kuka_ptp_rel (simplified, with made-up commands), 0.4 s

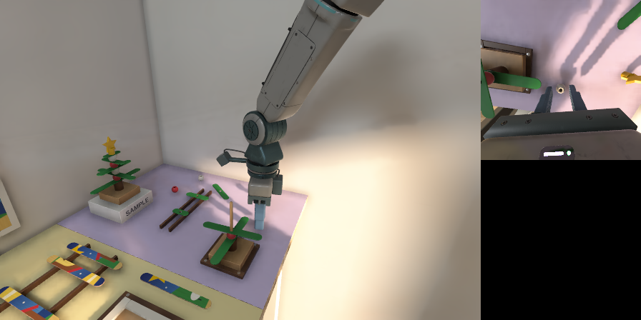R joints 8 49 12 101 -17 32 -39, 582 7 25, 0 0 -100, 80 -60 0, 33. Torso joints 559. Camera 167 274 392, 81 -42 -40, -46 -89 1

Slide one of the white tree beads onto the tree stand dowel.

PTP_REL {A1 0.10, A2 0.93, A3 -0.07, A4 -0.13, A5 -0.13, A6 -1.01, A7 -0.08}
